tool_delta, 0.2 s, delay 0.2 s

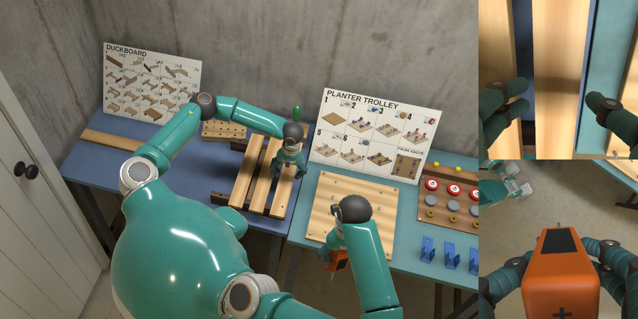R 244 1089 486, 2 100 2, 96 -3 27, 35, tips 0 -25 144, 12 27 146, -12 28 146. L 165 1375 930, 0 100 0, 96 0 -28, 54, tips 0 35 144, 12 -36 146, -12 -36 146. Base. Camera 1483, -1 81 59, 100 1 0

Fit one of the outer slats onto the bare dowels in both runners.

R500500500500500500485t500534484i500470489m500469488 L450497500500500500472t500485501i500516500m500515500
